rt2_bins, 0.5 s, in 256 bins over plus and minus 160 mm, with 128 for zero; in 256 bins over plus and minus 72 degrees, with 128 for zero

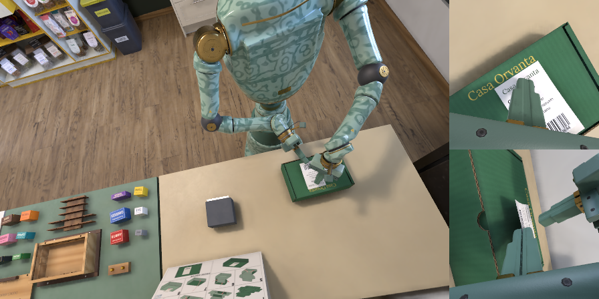R 427 -31 105, 93 23 -29, 30 -3 95, 0. L 526 -29 114, 22 -29 -93, -79 -61 1, 0. Base. Camera 691 -310 1061, -43 -3 -90, 33 93 -19

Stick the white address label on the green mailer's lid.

0 128 128 128 128 128 128 252 128 128 109 128 128 128 255 128 128 128
